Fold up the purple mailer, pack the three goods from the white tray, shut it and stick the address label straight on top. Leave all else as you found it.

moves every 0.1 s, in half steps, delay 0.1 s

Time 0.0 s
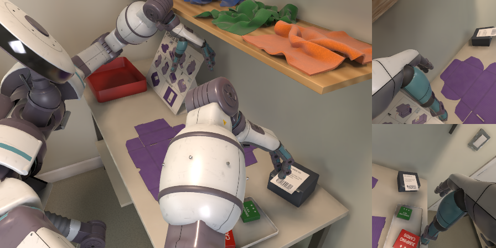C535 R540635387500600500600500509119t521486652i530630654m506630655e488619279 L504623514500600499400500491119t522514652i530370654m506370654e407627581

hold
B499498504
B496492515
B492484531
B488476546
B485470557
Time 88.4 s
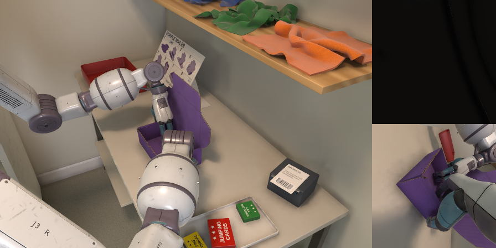C535 R500684457546582535447494585042t521526652i529594654m505584655e475631306 L473689501496599516456484588050t521477653i530407655m506407654e365653484

R504504500507496503500t500503500i500497500m501495499 Li501490501
R504508502502504489500
R504514502502508477500
R501520502503510472500t500503500i500497500m500495499
R502518503504512469500t500504500i500496500
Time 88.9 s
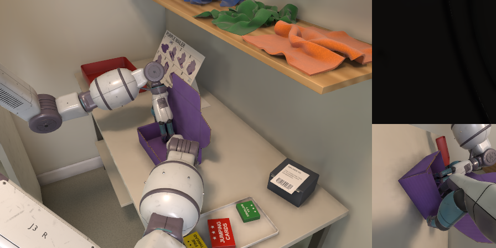C535 R501685457548577542445490583037t522529652i529591654m506581654e474630303 L473689501496599516456484588050t521477653i530407655m506407654e365653484

R505520504504514469500t500505499i500496499m500495499
R507522503502512470500t500506499i500495499m500494499
R506524501504508476500t501506499i500495499m500493499 Li501491501
R506526498504504483500t501505499
R507528496502504489500t500504499i500496499
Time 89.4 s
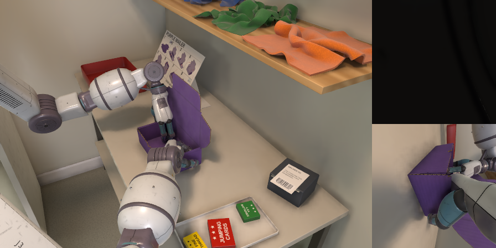C535 R502687458568562540450499587026t522536652i529587654m506578654e460644304 L472689501497599516456484588050t521477653i530406655m506407654e365653484

R507528496504502491500t500505500i500495500m500493499
R507536496505500490500t500504500
R507540496506500487500t500504500i500496500m501493499
R508542495t501506499i500495500m501493499
Rt501507498i501496499m500494498
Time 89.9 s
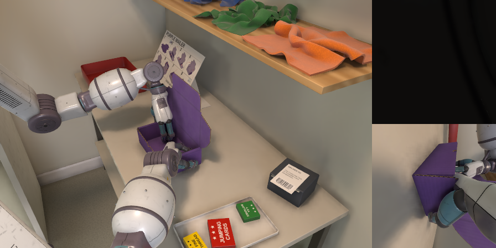C535 R502689458571559539452500588017t521540652i529581653m506574654e456646305 L472689501497599516456484588050t521477653i529406655m506407654e365653484

Rt502508498i501496499m500494498 Li502492501
Rm500495499
hold
Ri500499500m500495499
R511522495t503516496i499494499m501493498
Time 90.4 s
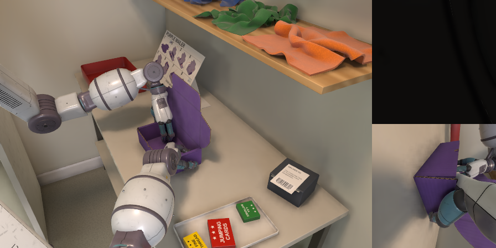C535 R501690458571561536454502589011t520540652i530575652m506570654e456647306 L472689500497599516456485588050t521477653i529407655m506407654e365653484

R511510495t503518495i499493498m501492497
R513504494t503519494i500493498m501490496
R513504494t503520494i500493498m500489496 Li502492501
R510506494t502520493m500490496 Li502492501
Rt501521492i500494498m500488495
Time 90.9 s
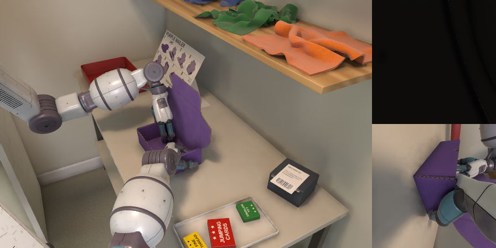C535 R502689457572559536454502589004t523544652i530569651m506569655e454648305 L472689500497599515456485589051t521477653i531406655m506407654e365654484

R508510495t501523492i500493498m501487495 Li501494501
R508516497t501524491
R506522498t500525491i500492498m501486494 Li500496500
R506528498t500526490i500492497 Li499497500
R506532498t502527489i499491496 Li499498500
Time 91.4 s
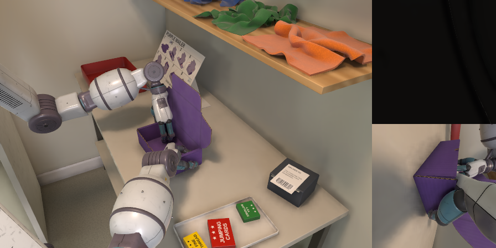C535 R502689457573558536454502589003t523544652i530568652m507568655e454648305 L472689500497599516456484589052t521477653i531404655m506407654e365653484

Li499499501
hold
Li500499501
Li500499501
Rt502524491i500493497m500487494
R508530497t501518494i501497499m500490495 Li500500501
R508532497t501514496i501500500m500491496
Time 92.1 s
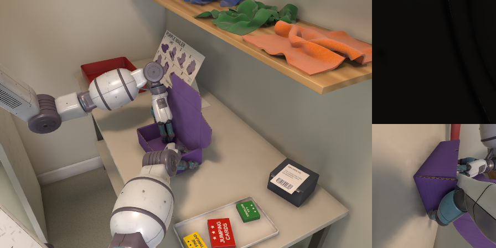C535 R502689457572559536454502589003t522543652i529567651m506568655e455647305 L472689500497599515456485589051t521477653i530405655m506407654e365653484

R507540500t501511497i500502501m500492497 Li501500500
R506548501t501509498i500503501m500493497
Rt501508498i500503501 Li501501500
R507544500t502508498i500503501m501494498
Rt502507498m501495498
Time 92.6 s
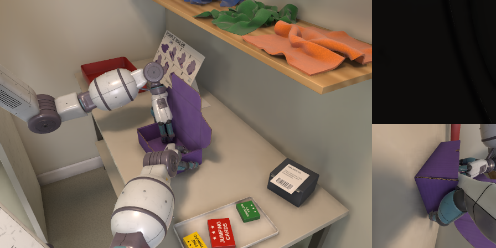C535 R502690457571560537454501589006t520541653i529569652m505567655e455647305 L472689500497599516456485589050t521477653i530406655m506407654e365653484

Ri500504501
Rt502507498
Li501501500
Rt503507499
R509538499t501503499i500502501m500498499 Li501502500
R509534499t500501500i500500501m500500501
R509530499t500499500i500501500m500501500
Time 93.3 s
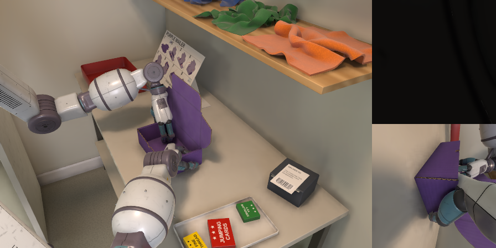C535 R502691457571560537453501588007t519540653i529569652m506566655e456647305 L472689500497599515456485588050t521477653i530406654m506407654e365654484

R509524499i500502500
R508502497508496490500t500499500i500503500m500501499
R506464494501496502500m500502500 Li500503500
R503426493497494514500t501496500i500506501m500505500 L499494506
R497402492491494523500t501493500i501512502m500509499 L495452503
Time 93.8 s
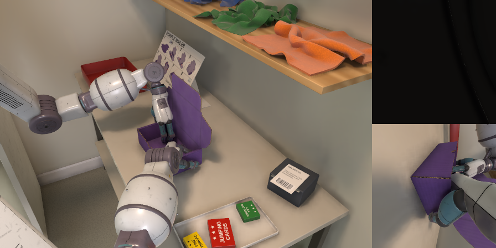C535 R502686456568564536452501588012t519538653i529572652m506571656e459645304 L472689500496599515456485589050t521477653i531406654m506407654e365654484

R494410483488502529500t502490500i501516502m500515498 L494412502i499501500e493468549
R496422467493514533500t501489500i501516501m500517499 L489394502i500499500e483446585
R499446451499528532500t501489500i500514501m500515500 L475406509499490498500i500498500e456442595
R505468437504544528500t501489500i500513500m500512500 L462422519495472492500e433468559
R509484428509556525500t501489500i500512500m500511500 L448440531490454485500
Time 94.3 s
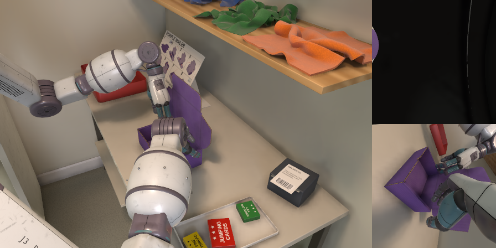C535 R502667448554580525463495593049t521523653i530595655m506592654e470634301 L470667502497598518452483586050t521477653i530407654m506407654e362645498

R513488420511562524500t500489500i500512500m500511500 L439450539490444480500
R516488414512564523500t500489500i500511500m500511500 L433456543489440479500
R519488407512570523500t500489500i500510500m500510500 L432460546490438478500e400530459
R525498401512576526500t500494500i500505500 L429460548490438478500e406534446
R533508399514582529500t500498500 L427458549490436478500e414534436
